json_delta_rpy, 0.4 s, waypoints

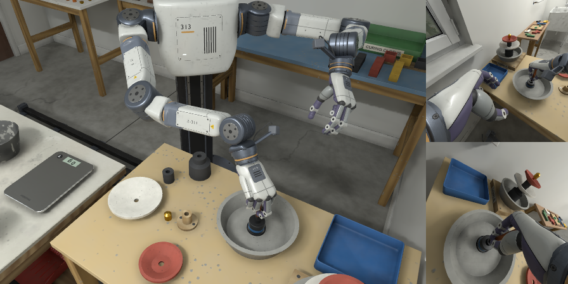R 718 62 95, 3 -1 -100, 95 31 3, 0, tips 16 37 124, 23 46 123, 6 56 125, -10 43 56, -22 42 51. L 576 261 245, 9 -49 -87, -98 -18 -1, 60, tips 15 -10 124, 23 -84 126, 6 -84 125, -10 -40 66, -21 -38 60. Base. Camera 1250 -162 782, -76 14 -63, 18 98 0

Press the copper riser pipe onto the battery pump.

{"right": {"position": {"x": 3.2, "y": 0.9, "z": -4.0}, "rotation": {"roll": 0.0, "pitch": -0.1, "yaw": 0.0}, "thumb": {"thumb_x": 0.8, "thumb_y": 13.8, "thumb_z": -4.9}, "index": {"index_x": -1.3, "index_y": -3.5, "index_z": -1.6}, "middle": {"middle_x": -0.4, "middle_y": -7.2, "middle_z": -3.0}, "ring": {"ring_x": 0.3, "ring_y": -0.1, "ring_z": 0.0}, "little": {"little_x": 0.7, "little_y": -0.9, "little_z": 0.8}}, "left": {"position": {"x": 3.9, "y": 0.8, "z": -2.1}, "rotation": {"roll": -0.1, "pitch": 0.3, "yaw": 0.0}, "thumb": {"thumb_x": 0.1, "thumb_y": 0.1, "thumb_z": 0.0}, "index": {"index_x": 0.0, "index_y": -0.2, "index_z": 0.0}, "middle": {"middle_x": 0.0, "middle_y": -0.2, "middle_z": 0.0}, "ring": {"ring_x": 0.0, "ring_y": -0.2, "ring_z": 0.1}, "little": {"little_x": 0.3, "little_y": 0.1, "little_z": -0.1}}, "base": {"forward": 0.0, "left": -0.1, "turn_left": 0.0}}
